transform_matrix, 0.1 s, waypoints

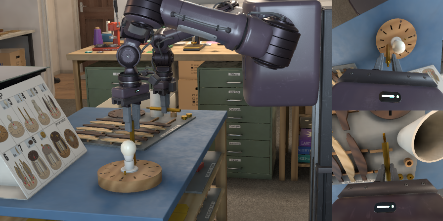R 434 -612 55, 0 0 -100, -33 -94 0, 14. L 458 -9 154, 1 0 -100, 55 83 0, 22. Base. Camera 171 1512 574, 12 -96 -24, -99 -11 -4
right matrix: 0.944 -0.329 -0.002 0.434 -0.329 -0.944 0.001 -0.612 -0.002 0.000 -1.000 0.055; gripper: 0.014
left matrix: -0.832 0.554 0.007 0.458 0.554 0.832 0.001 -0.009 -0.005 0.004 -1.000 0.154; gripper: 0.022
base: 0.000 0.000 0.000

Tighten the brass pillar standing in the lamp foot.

right matrix: 0.948 -0.317 0.003 0.434 -0.317 -0.948 -0.002 -0.612 0.004 0.001 -1.000 0.055; gripper: 0.000
left matrix: -0.836 0.549 0.006 0.458 0.549 0.836 0.000 -0.008 -0.005 0.003 -1.000 0.153; gripper: 0.009
base: 0.000 0.001 0.000
